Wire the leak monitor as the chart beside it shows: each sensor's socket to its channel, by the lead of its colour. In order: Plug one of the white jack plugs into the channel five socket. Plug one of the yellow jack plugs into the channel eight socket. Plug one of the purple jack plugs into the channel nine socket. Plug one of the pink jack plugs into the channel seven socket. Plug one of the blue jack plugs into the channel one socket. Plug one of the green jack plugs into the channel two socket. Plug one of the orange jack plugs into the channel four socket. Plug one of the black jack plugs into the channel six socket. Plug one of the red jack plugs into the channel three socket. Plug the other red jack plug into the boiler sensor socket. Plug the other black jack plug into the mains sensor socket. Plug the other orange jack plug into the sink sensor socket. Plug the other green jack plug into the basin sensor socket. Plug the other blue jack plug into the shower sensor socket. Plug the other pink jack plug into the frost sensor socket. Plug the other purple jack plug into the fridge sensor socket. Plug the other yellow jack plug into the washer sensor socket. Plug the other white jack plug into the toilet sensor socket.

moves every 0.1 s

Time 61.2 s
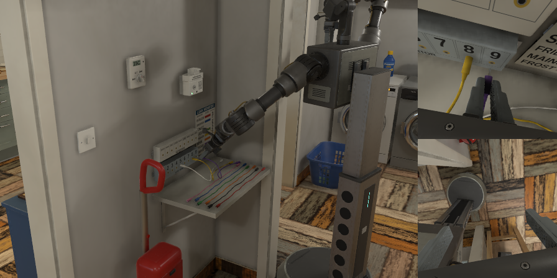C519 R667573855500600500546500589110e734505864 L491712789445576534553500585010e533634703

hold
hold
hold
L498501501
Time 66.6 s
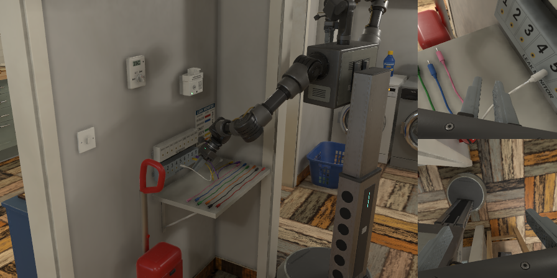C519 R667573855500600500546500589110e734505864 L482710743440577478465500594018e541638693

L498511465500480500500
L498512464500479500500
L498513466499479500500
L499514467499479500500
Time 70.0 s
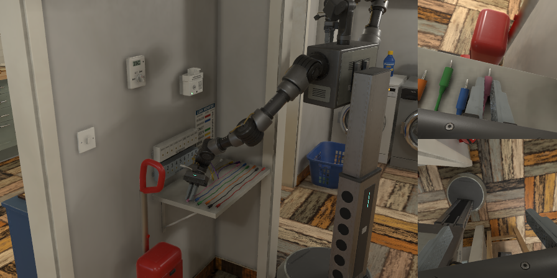C519 R667573855500600500546500589110e734505864 L475734711466576445415500552010e544648706

hold
hold
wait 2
L500487502500504500500
L500475505500508500500
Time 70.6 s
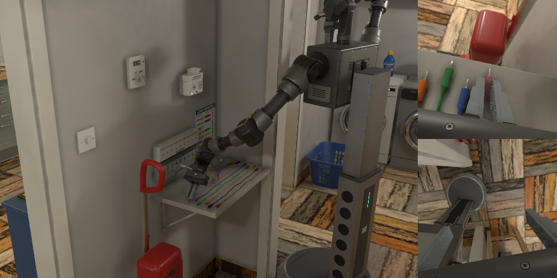C519 R667573855500600500546500589110e734505864 L475731712464576446416500555010e544648705

L500466508500513500500
L502467511500517500500
L502468513500520500500
L502470517500520499500
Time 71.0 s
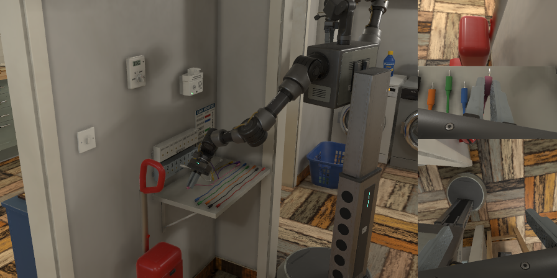C519 R667573855500600500546500589110e734505864 L476718716452576456432500574010e546644693

L503475521500520499500e497484482
L504480524500520500500
L506484528500520500500
L507488532500520500500
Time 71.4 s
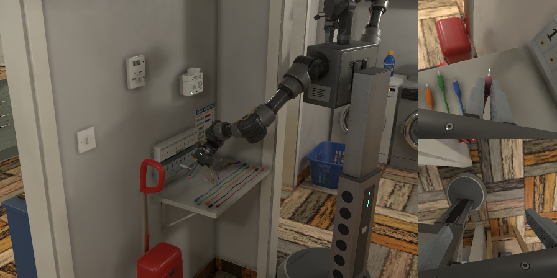C519 R667573855500600500546500589110e734505865 L478710727442577471455500589010e544637686

L508492535500521500500
L509493536500521500500
L509494537501521500500
L509495537501520499500
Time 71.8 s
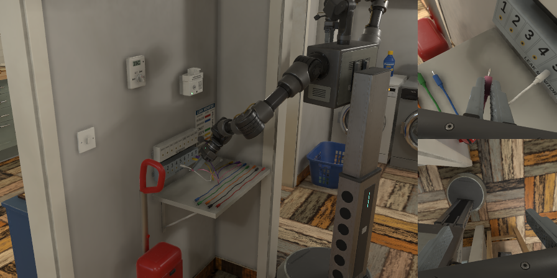C519 R667573855500600500546500589110e734505865 L482707742437576489483500599010e541632685

L510497537500520499500
L510497538500521500500
L510499538500521500500
L510499537501520500500e493496506
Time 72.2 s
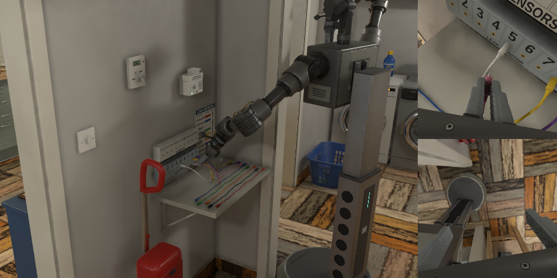C519 R667573855500600500546500589110e734505864 L487706757436577507511501599010e539630687

L508501536501520500500e493497507
L503503533501521500500
L494508529500521500500
L486511524500520500500
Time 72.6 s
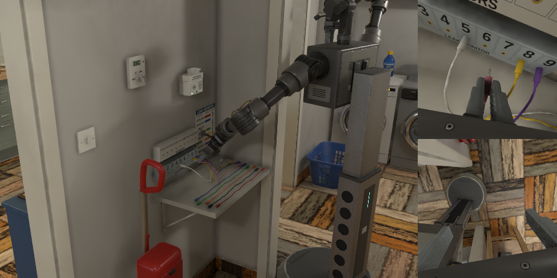C519 R667573855500600500546500589110e734505864 L487709770441577525539500592010e536630690

L483512518500517500500
L485510512500513500500
L491505506
L497501502501502500500
